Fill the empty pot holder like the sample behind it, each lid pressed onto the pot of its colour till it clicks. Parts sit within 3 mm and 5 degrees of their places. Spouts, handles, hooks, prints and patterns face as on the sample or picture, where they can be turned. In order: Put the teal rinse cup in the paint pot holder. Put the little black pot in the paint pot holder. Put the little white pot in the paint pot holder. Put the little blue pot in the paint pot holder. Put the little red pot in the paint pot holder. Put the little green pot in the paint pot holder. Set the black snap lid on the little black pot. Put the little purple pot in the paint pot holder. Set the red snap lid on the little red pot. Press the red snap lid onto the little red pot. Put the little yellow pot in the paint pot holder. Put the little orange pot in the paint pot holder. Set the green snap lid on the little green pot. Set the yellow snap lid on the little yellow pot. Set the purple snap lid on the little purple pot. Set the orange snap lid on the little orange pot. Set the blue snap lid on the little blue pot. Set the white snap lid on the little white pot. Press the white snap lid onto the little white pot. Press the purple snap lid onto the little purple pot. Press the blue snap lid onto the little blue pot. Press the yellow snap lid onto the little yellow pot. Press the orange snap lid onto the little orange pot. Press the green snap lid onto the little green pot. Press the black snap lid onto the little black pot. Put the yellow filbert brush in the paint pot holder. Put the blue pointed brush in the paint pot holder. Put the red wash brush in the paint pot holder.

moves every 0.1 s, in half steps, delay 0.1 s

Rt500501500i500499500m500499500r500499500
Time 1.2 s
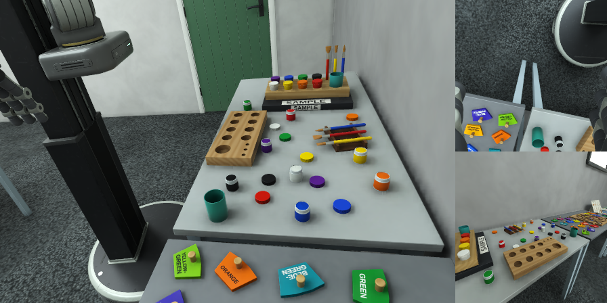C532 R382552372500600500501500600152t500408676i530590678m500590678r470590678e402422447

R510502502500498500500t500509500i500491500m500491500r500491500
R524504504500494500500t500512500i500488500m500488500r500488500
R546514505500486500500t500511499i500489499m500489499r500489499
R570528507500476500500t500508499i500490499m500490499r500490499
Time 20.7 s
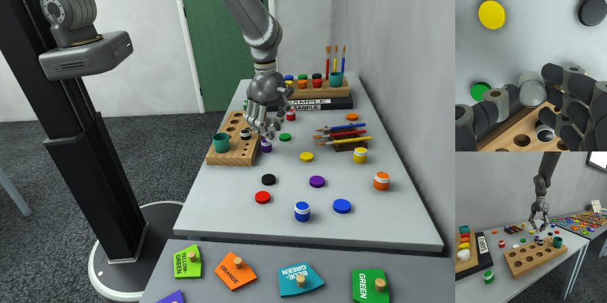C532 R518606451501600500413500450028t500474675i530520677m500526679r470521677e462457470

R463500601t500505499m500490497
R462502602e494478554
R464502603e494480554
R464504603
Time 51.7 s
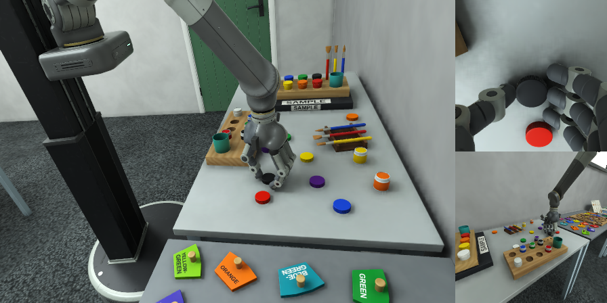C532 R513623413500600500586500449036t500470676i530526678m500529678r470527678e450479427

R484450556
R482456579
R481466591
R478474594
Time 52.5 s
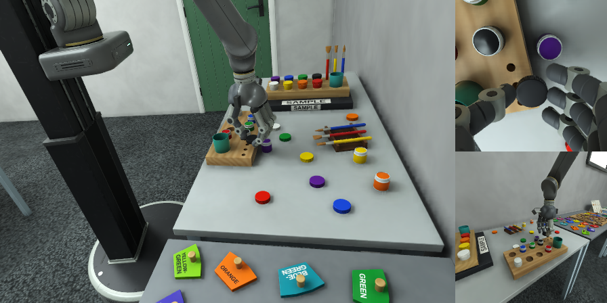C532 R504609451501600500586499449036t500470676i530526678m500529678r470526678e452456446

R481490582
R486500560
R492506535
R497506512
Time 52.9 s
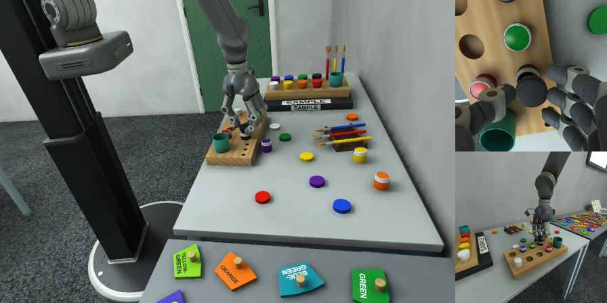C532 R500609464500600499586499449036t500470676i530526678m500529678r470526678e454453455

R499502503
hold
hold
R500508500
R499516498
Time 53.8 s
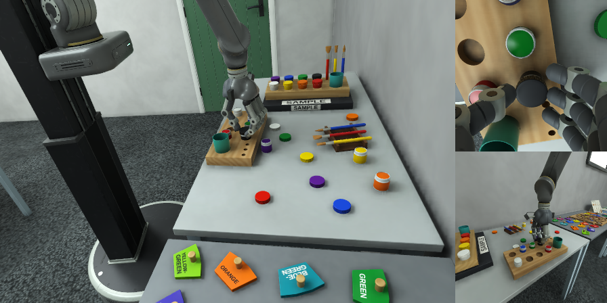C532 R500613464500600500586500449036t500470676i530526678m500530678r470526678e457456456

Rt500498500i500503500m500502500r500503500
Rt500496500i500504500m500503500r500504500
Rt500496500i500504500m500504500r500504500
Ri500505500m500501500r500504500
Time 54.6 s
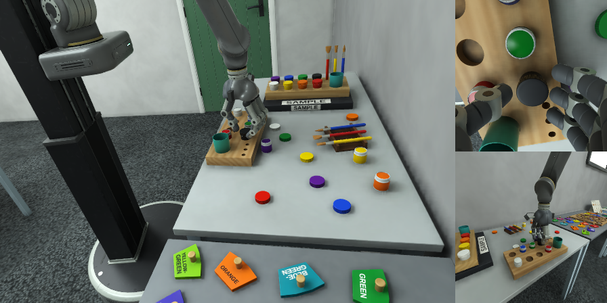C532 R501612464500600500586500449044t500465676i530533678m500533678r470532678e455454455

R518484487500528500500i500499500
R521490484500534500500
R524492484500536500500e501506493
R524496484500536500500e503508492
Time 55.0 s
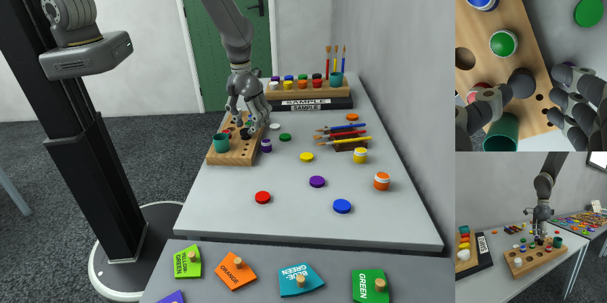C532 R505608461500600500573500432043t500466676i530532678m500532678r470532678e455454455

R523498483500536500500e504508500
R524498484500536500500e506508504
R525498484500536500500e506508504
R523502483500536500500
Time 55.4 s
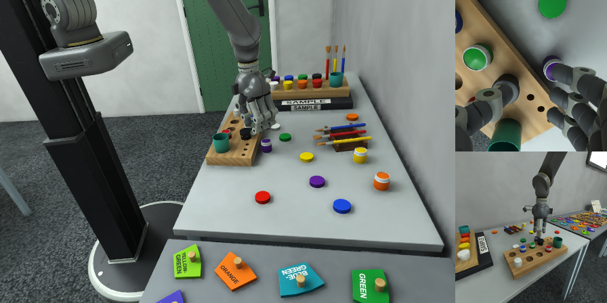C532 R510607458500600500551500414043t500466676i530532678m500532678r470532678e456456455

R521506484500534500500
R522510485499534498500
R520514486499534498500
R514520491500524500500
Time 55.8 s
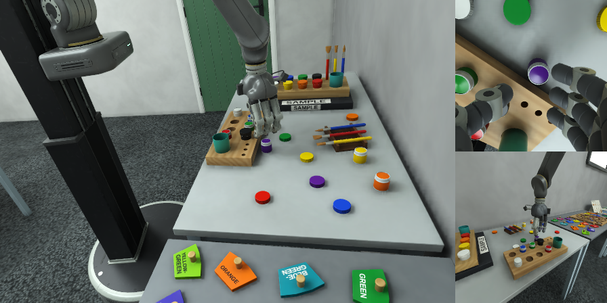C532 R515609454500600500526500403043t500466676i530532678m500532678r470532678e459459456

R508524494500512500500
R503516496499506498500
hold
hold
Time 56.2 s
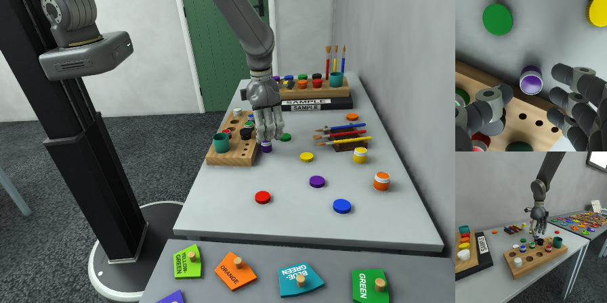C532 R517613453500600500516500401043t500466676i530532678m500532678r470532678e461462457

hold
R502512499
R502526499
R500532500
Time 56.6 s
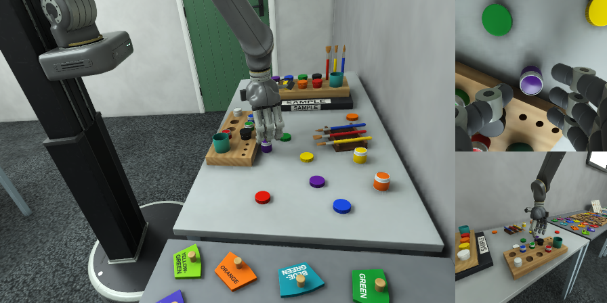C532 R517615453500600500516500401043t500466676i530532678m500532678r470532678e462464457

R498532501t500504500i500496500m500495500r500496500
R500522500500500500500t500505500i500495500r500495500
R500512500t500505500i500495500m500495500
Rt500505500i500495500m500495500r500495500
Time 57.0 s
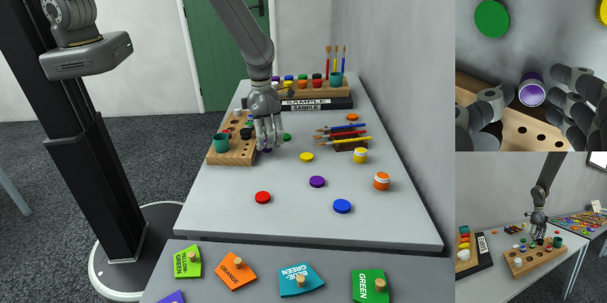C532 R517621453500600500516500401036t500469676i530528678m500528678r470529678e464468457

Rt500505500i500495500m500495500r500495500
Rt500501500i500499500m500499500r500501500
Rt500502499m500498499r500501500
Rt500505498i500499499m500497498r500499499
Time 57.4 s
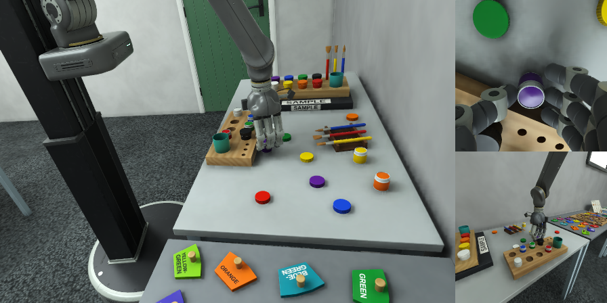C532 R516621453500600500516500401031t500472676i530524678m500526679r470526678e464468457

Rt500507498i500498499m500495498r500497499
R500498500
R501486502i500498500m500494499r500498500
R504472509500496500500t500505499i500498500m500493499r500498500
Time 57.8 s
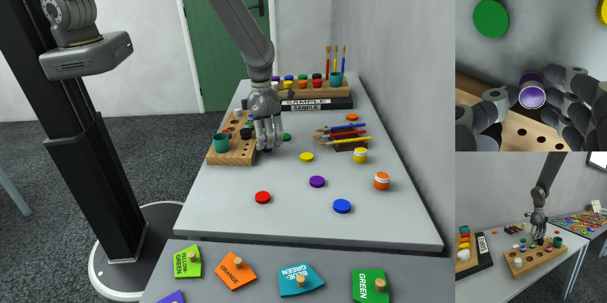C532 R516621453500600500516500401029t500474675i530523677m500527678r470524677e463467457

R514468531500484500500i500498500
R522470552500472500500t500505499m500492498r500498500
R528476564500468500500t500506499i500498500m500491498
R530482570501466502500e509500524
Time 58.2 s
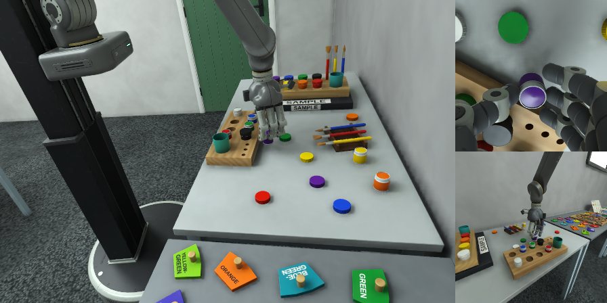C532 R520614461501600500531500405029t500475675i530521677m500527679r470522677e463464462

R524484570501466502500t500506498r500499500e509500524
R516484572500464500500m500492498e506496528
R509482575500464500500t500504499
R498482576500466500500t500503499i500501500m500493498r500501500
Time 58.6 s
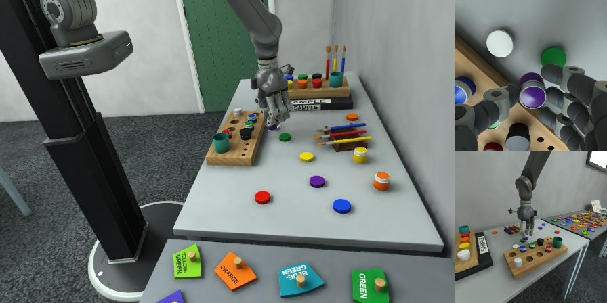C532 R525610477500600500555500417029t500475675i530520677m500527679r470521677e465463468

R487482572500466500500
R478484570500464500500t500502499
R468486568500464500500
R461488567500466500500t500504499m500492498
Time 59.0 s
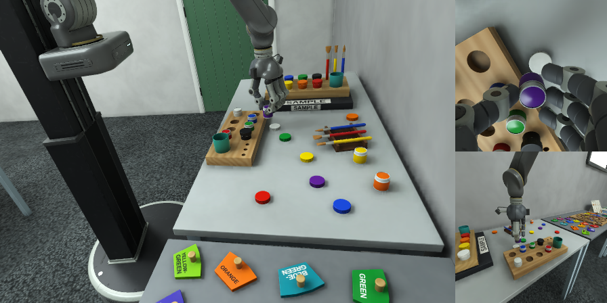C532 R521607493500600500576500435029t500474676i530521677m500527679r470522677e464458475

R459496563501466502500t500505499i500499500r500499500
R465506556501468502500t500506498m500492498
R475520536500480500500e506508513
R488528517502492499500e511516506
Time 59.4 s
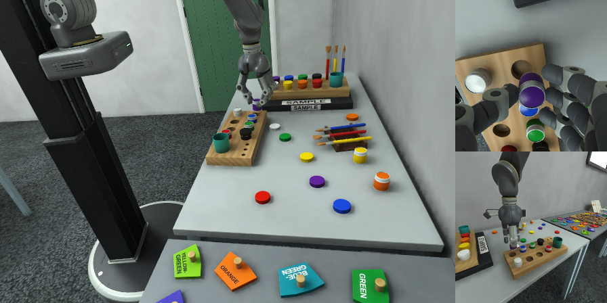C532 R513607507500600500590500455029t500474676i530520677m500526679r470521677e464457481

R495520504t500505499m500493498e508512503
Re502504499
R498500501t500504499r500501500
Ri500501500
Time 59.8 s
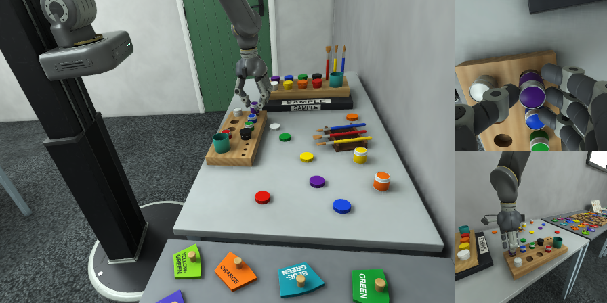C532 R512610508500600500590500457029t500474676i530520677m500527679r470521677e465458481

Rt500503499m500494498
R498504501496500497500
R498510501495500494500m500493498
R499512503t500504499m500492498
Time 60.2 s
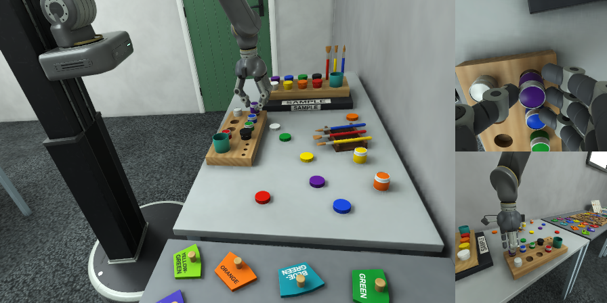C532 R512611508502600499590498457029t500474676i530521677m500526679r470522677e465458484

R500514500t500505499i500499500r500499500
R499520498
R500522500t500504499m500494499
R501514502t500501500i500501500m500498500r500501500
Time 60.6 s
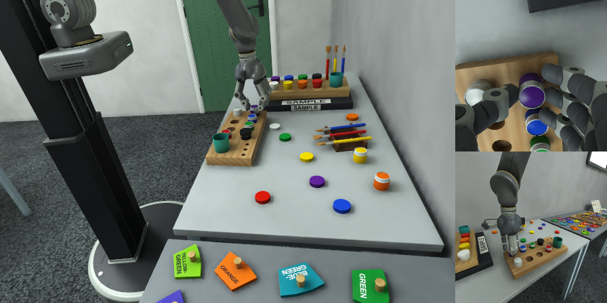C532 R512615508503600498590497457029t500474676i530520677m500526679r470521677e467461486

R500506500t500499500m500501500
Rt500497500i500503500m500502500r500503500
Rt500496499i500504500m500503499r500504500
Rt500495500i500505500m500504500r500505500
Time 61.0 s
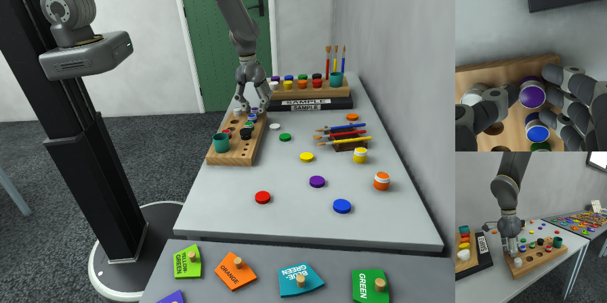C532 R512616508503600498590497457033t500472676i530522677m500528679r470523677e467461486

Ri500507501m500503500r500506501
Rt500497500m500501500
Ri500504501
Rr500502500
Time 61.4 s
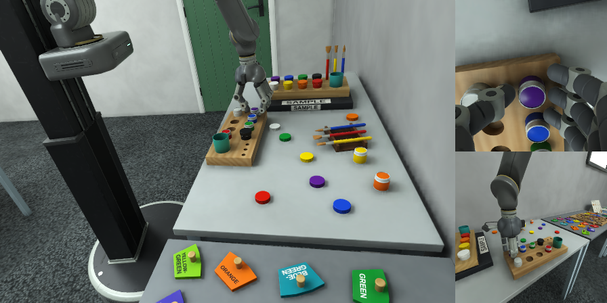C532 R512616508503600498590497457040t500468676i530529678m500531679r470529678e467461486

R500496500i500502500
R500482500
R500466496t500496500i500504499m500503499r500504500
R500454476i500504500
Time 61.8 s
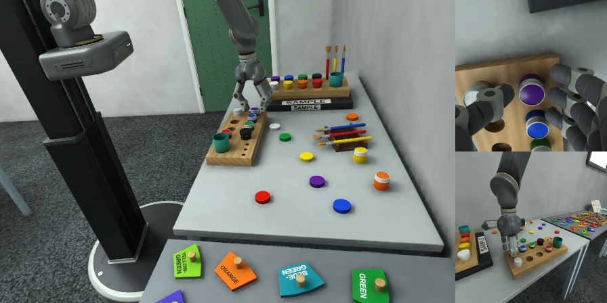C532 R512612508503600498590496457041t500467676i530531678m500531678r470531678e465458485

R497452451t500497500
R496464425e476472439
R495480405e479486428
R495494396
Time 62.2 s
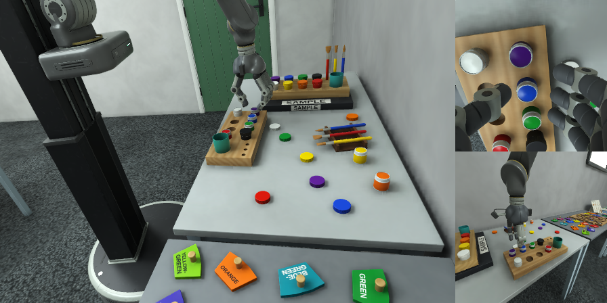C532 R511604492503600498590496457046t500464676i530534678m500534678r470534678e460452473

R496500393501500502500
R495506394
R495510394
R495512396
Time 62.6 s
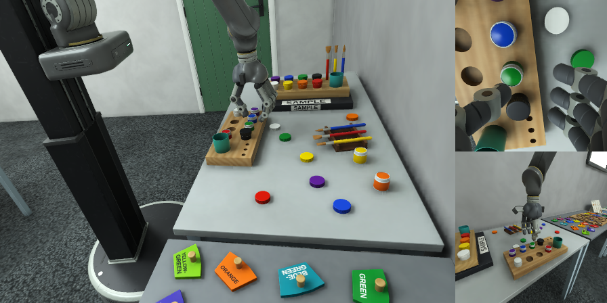C532 R510605469502600499590497457046t500464676i530534678m500534678r470534678e456453458

R494514397501500502500
R495516396e479526431
R495516396e478528433
R495516396
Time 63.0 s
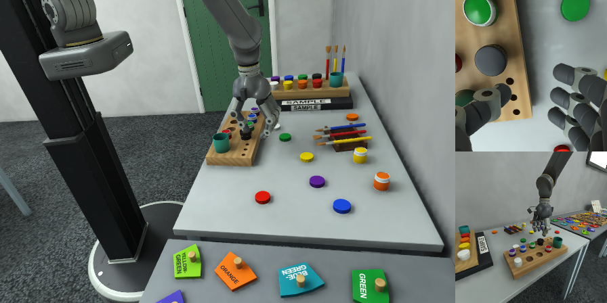C532 R509609445501600499590498457046t500464676i530534678m500534678r470534678e451459443

R494518397
R495518396500500500500
R495518396
R495518396
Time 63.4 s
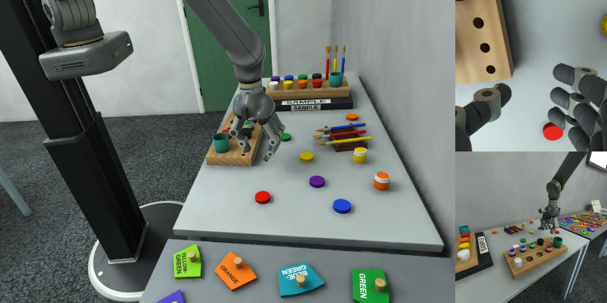C532 R508613422501600500590499457046t500464676i530534678m500534678r470534678e447466431

R495520399501500502500
R495520401e478548453
R497520409e481546460
R496518431e487536473
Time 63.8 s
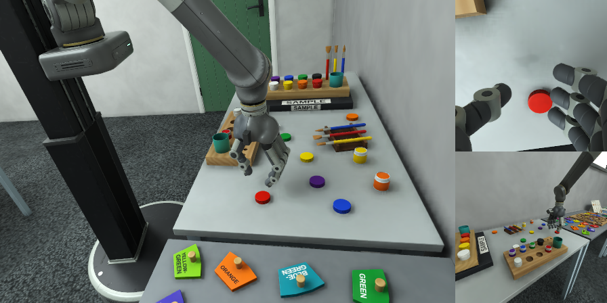C532 R507617400500600501590500457046t500464676i530534678m500534678r470534678e442477420

R498514457e492526484
R500506480
hold
hold
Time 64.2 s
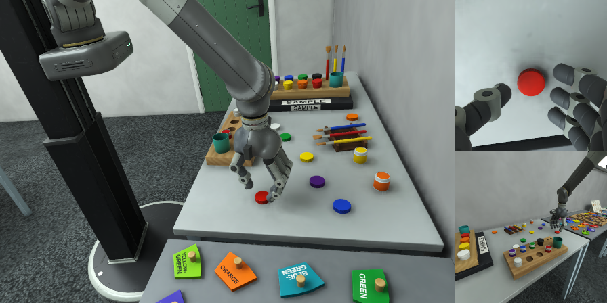C532 R507619394500600500590500457046t500464676i530534678m500534678r470534678e441480418

hold
R500510500
R500522500
R498530501
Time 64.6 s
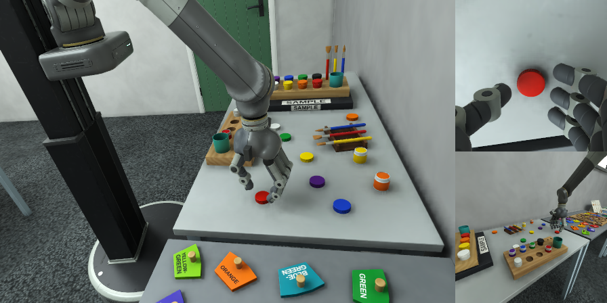C532 R507622394500600500590500457046t500464676i530534678m500534678r470534678e442482418

R498530501t500504500i500496500m500497500r500496500
R500522500t500505500i500495500m500496500r500495500
R500512500t500505500i500495500m500496500r500495500
Rt500504500i500496500m500496500r500496500
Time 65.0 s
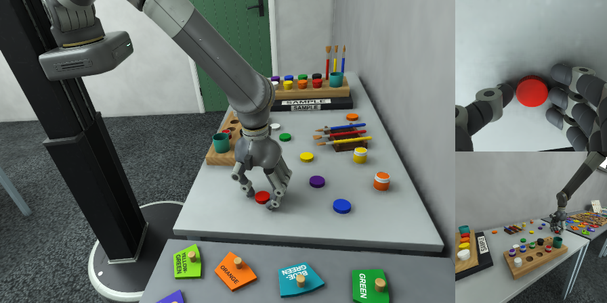C532 R507626394500600500590500457039t500468676i530530678m500530678r470530678e443485418

Rt500502500i500499500m500500501r500499500
Rt500504499i500498500m500499500r500499500
hold
Rt500504499i500498499m500498499r500498499
Rm500497499
R501498502r500499500
R501482502
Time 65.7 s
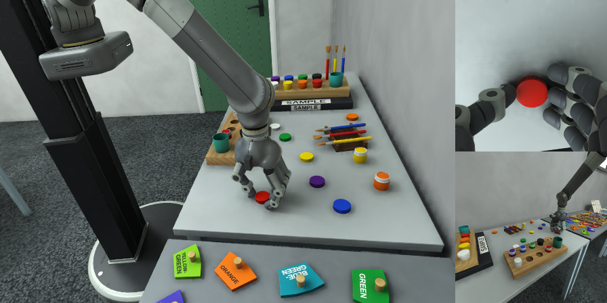C532 R506626394500600500590500457036t500470675i530526677m500530678r470527677e443485418

R499462507
R491442528
R483432554
R478436575
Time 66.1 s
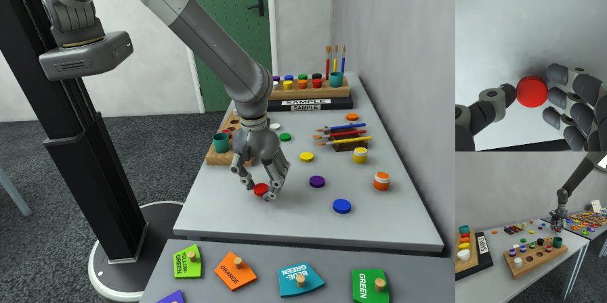C532 R505617399501600500590499457036t500470675i530526677m500530678r470527678e441473421

R472450591e492426535
R471462598e496434539
R470470600e501440544
R469474603e504448547
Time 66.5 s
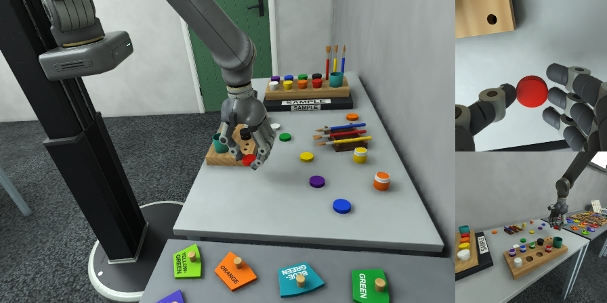C532 R499606419501600500590499457036t500470675i530526677m500530678r470527678e440457430

R469478603e506452550
R469482603e510458555
R468486606e511462557
R468492606e515468559
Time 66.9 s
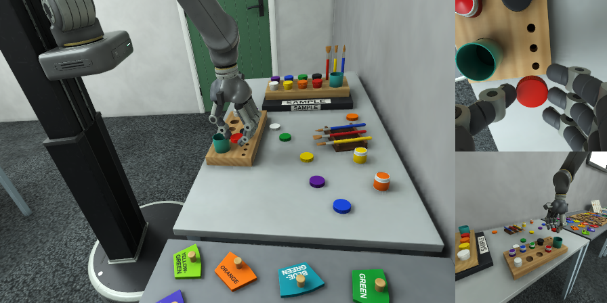C532 R492602442501600500590499457036t500470675i530526677m500530678r470527678e442446443

R469500603e521476563
R472514595e529490562
R475528583e536506558
R483538552501500502500
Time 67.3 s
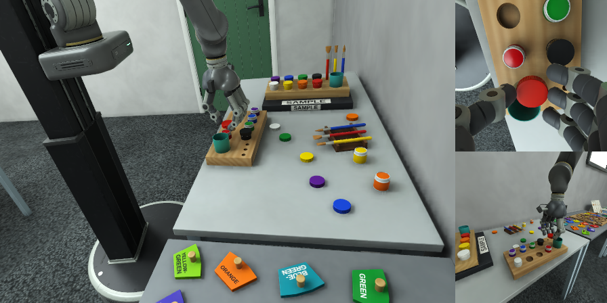C532 R485603464501600500590499457036t500470675i530526677m500530678r470527678e448444457

R493538523
R498522505
hold
R500500500
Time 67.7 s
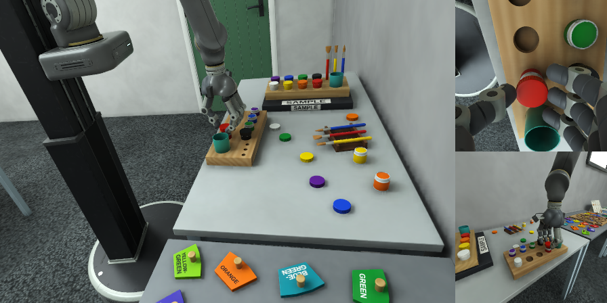C532 R483609469500600500590500457036t500470675i530526677m500530678r470527678e452447460

hold
hold
hold
R500506500
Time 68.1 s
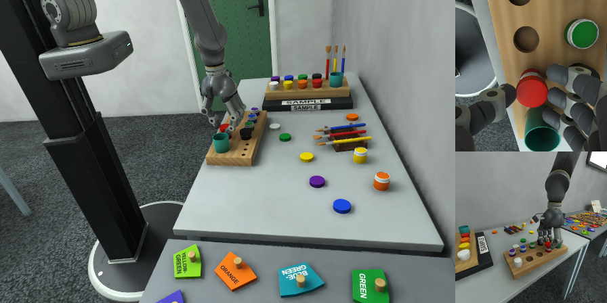C532 R484610469500600500590500457036t500470675i530526677m500530678r470527678e452447460

R500512500
R500516500
R500518500t500502500
R500512500t500501500m500499500
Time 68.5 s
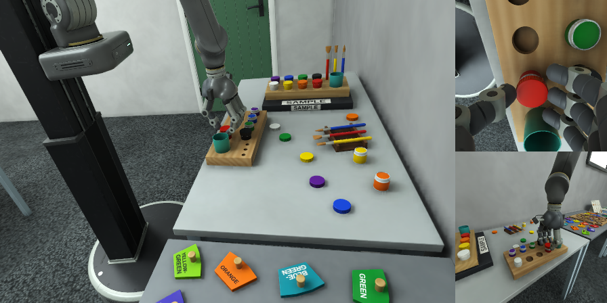C532 R484612469500600500590500457036t500470675i530526677m500530678r470527678e455450461

R500504500t500499500i500501500m500501500r500501500
R500502500t500498500i500503500m500502500r500503500
Rt500496500i500504500m500504500r500504500
R500500500
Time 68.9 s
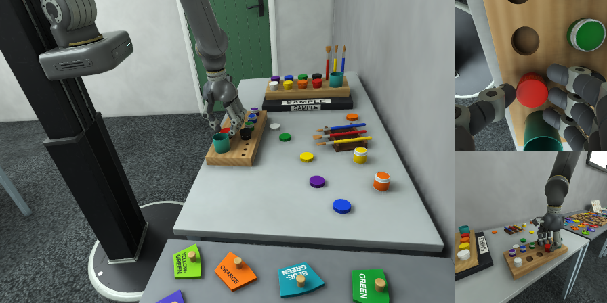C532 R484614469500600500590500457039t500469676i530528677m500532678r470528678e455450461

Rt500497500i500503500m500501500r500503500
R500498500i500503500r500503500
R500488500i500503501
R500478500t500504500i500497501m500496500r500496500
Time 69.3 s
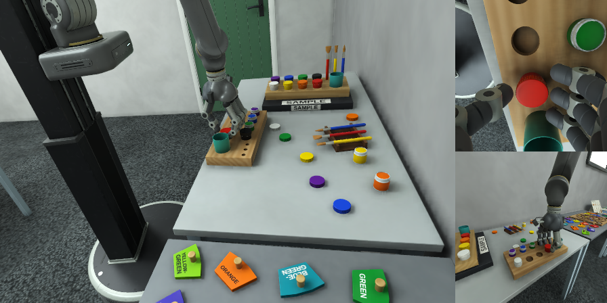C532 R484613469500600500590500457044t500466676i530531677m500534678r470532678e454449461

R500476500500490500500t500505500m500495500
R499480498500480500500i500495500m500495500
R502486499500472500500t500505500i500495500m500495500r500496500
R502490499500470500500t500505500i500495500m500495500r500496500
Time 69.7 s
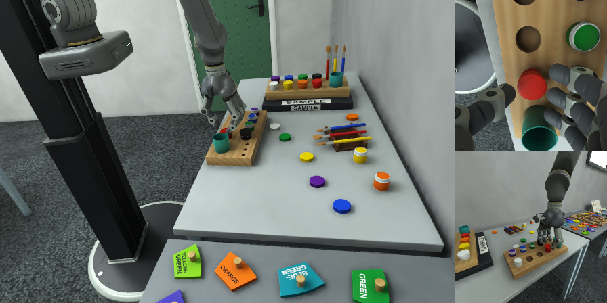C532 R484608469500600500594500467035t500470676i530528678m500529678r470528678e451446459

R502498499500478500500t500505500i500495500m500495500r500496500
R500504500500486500500t500505500i500495500m500495500r500496500
R501506502t500505500i500495500m500495500r500496500
Rt500505500i500495500m500495500r500496500
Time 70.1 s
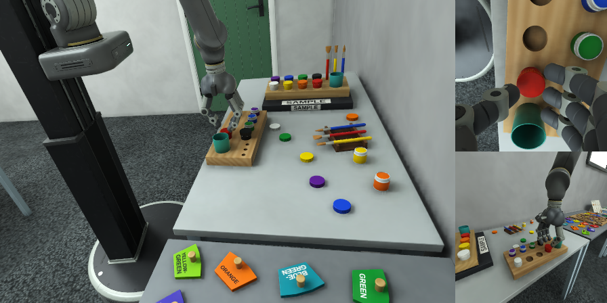C532 R484608469500600500598500482024t500476676i530522678m500523678r470523678e451447458

R500502500t500505500i500495500m500495500r500496500
R499504498t500505500i500495500m500495500r500496500
Rt500505500i500495500m500495500r500496500
R500502500t500504500i500495500m500495500r500496500
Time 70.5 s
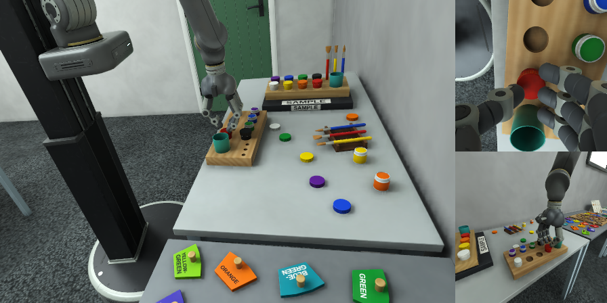C532 R484609469500600500598500482012t500481676i530516678m500517678r470519678e451447458

R500502500t500504500i500495500m500495500r500496500
R500504500t500504500i500494500m500495500r500496500
Rt500504500i500494500m500495500r500496500
R500506500t500504500m500495500r500496500
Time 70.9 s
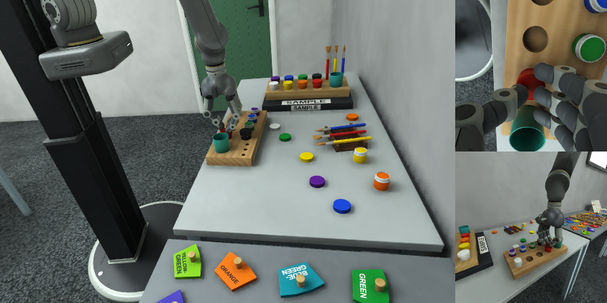C532 R484610469500600500598500482002t500486676i530510678m500511678r470514678e452448458

R498518501t500504500r500496500
R498530501t500504500r500496500
R498528501r500495500
Rt500502499i500499499r500500499
